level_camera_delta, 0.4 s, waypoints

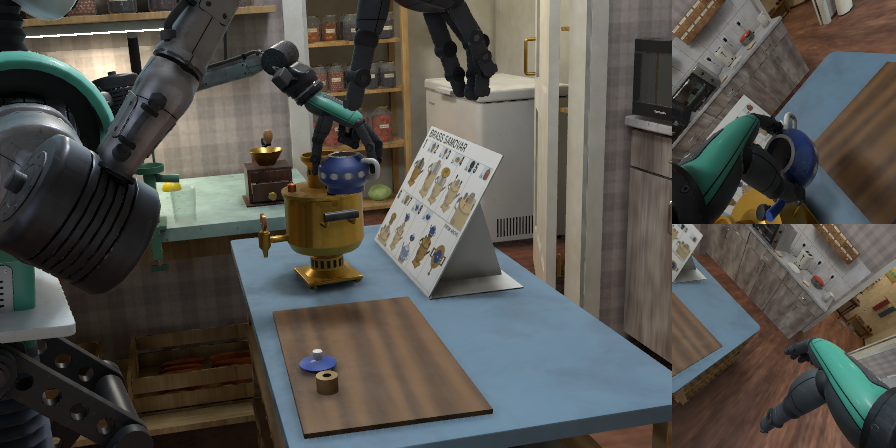R 65 79 752, 0 100 0, 91 -1 42, 96, tips 15 -12 123, 21 106 124, 4 106 125, -13 107 122, -28 104 102. L 1 276 1417, 1 100 1, -99 1 11, 86, tips 15 4 124, 24 -97 125, 7 -98 125, -10 -43 56, -22 -42 51. Base. Camera 546, -1 26 97, 100 5 0

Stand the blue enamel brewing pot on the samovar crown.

R500500500 L477447583500530501485t502480502i499512501m499511500r500500500l500500500 B500500500
